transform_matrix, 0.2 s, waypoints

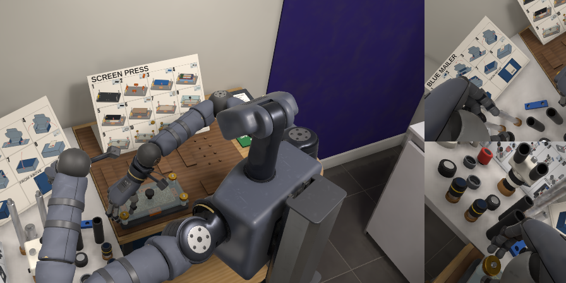R 408 149 68, 0 -1 -100, 16 99 -1, 31, tips 15 23 124, 24 70 125, 7 70 126, -10 41 66, -21 39 59. L 400 310 321, 0 0 -100, -97 25 0, 14, tips 15 -27 124, 15 -67 125, 6 -43 74, -10 -40 66, -21 -39 60. Base. Camera -383 739 1311, 46 -57 -68, -73 -67 7
right matrix: -0.986 0.164 0.005 0.408 0.164 0.986 -0.012 0.149 -0.007 -0.012 -1.000 0.068; gripper: 0.031; thumb: 0.015 0.023 0.124; index: 0.024 0.070 0.125; middle: 0.007 0.070 0.126; ring: -0.010 0.041 0.066; little: -0.021 0.039 0.059
left matrix: -0.253 -0.967 -0.005 0.400 -0.967 0.253 -0.002 0.310 0.003 0.004 -1.000 0.321; gripper: 0.014; thumb: 0.015 -0.027 0.124; index: 0.015 -0.067 0.125; middle: 0.006 -0.043 0.074; ring: -0.010 -0.040 0.066; little: -0.021 -0.039 0.060
base: 0.000 0.000 0.000

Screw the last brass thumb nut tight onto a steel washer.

right matrix: -0.986 0.165 0.004 0.408 0.165 0.986 -0.012 0.149 -0.006 -0.012 -1.000 0.068; gripper: 0.030; thumb: 0.015 0.024 0.124; index: 0.024 0.068 0.125; middle: 0.007 0.068 0.126; ring: -0.010 0.041 0.065; little: -0.021 0.039 0.060
left matrix: -0.253 -0.967 -0.005 0.400 -0.967 0.253 -0.001 0.310 0.003 0.005 -1.000 0.321; thumb: 0.015 -0.026 0.124; middle: 0.006 -0.043 0.073; little: -0.021 -0.039 0.059
